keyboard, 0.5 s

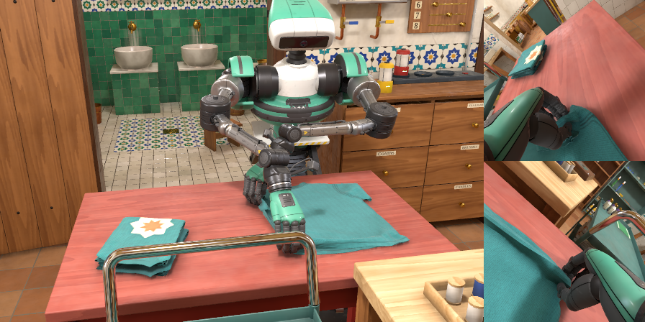R 119 629 1036, 1 100 0, 27 -1 -96, 7, tips 16 41 120, 21 61 123, 4 65 124, -13 64 122, -28 66 110. L 38 629 1304, 0 100 0, 88 0 48, 6, tips 16 -40 121, 20 -60 124, 4 -62 124, -12 -61 122, -27 -63 109. Base. Camera 644, -1 36 93, 100 1 0

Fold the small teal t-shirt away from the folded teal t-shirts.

R> a1 w1 x7 thumb 1 7 -2 index -1 -7 -1 middle 0 -6 -1 ring 0 -3 0 little 1 -3 0 L> d2 w1 x6 thumb 0 -1 0 index 0 1 0 middle 0 3 0 ring 0 3 -1 little 0 3 0
